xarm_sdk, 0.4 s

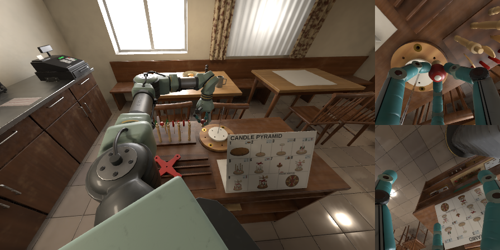R 403 -204 391, 0 0 -100, 0 100 0, 142, tips 0 -82 147, 71 41 147, -71 41 147. L 466 493 198, -4 0 -100, -79 61 3, 27, tips 0 21 146, 19 -11 146, -19 -10 146. Base. Head 56 41. Camera 73 71 671, 42 62 -66, 83 -56 0
right.set_servo_cartesian([402.7, -204.5, 391.2, -179.9, -0.1, -180.0])
right.set_gripper_position(850)
right.move_thumb(0.0, -81.8, 146.7)
right.move_index(70.7, 40.8, 146.7)
right.move_middle(-70.7, 40.8, 146.7)
left.set_servo_cartesian([466.3, 492.9, 198.2, 178.3, -1.4, -127.4])
left.set_gripper_position(159)
left.move_thumb(0.0, 21.1, 145.7)
left.move_index(18.7, -10.7, 145.8)
left.move_middle(-18.5, -10.3, 145.5)
base.move(0.0, 0.0, 0.0)
head.move(56.1, 41.3)

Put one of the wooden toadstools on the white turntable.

right.set_servo_cartesian([402.5, -204.5, 391.3, -180.0, -0.2, -180.0])
left.set_servo_cartesian([527.4, 415.9, 146.2, 178.6, -0.5, -132.2])
left.set_gripper_position(73)
left.move_thumb(0.0, 11.7, 142.0)
left.move_index(6.0, -3.3, 139.7)
left.move_middle(-6.8, -3.6, 139.9)
head.move(56.0, 41.3)
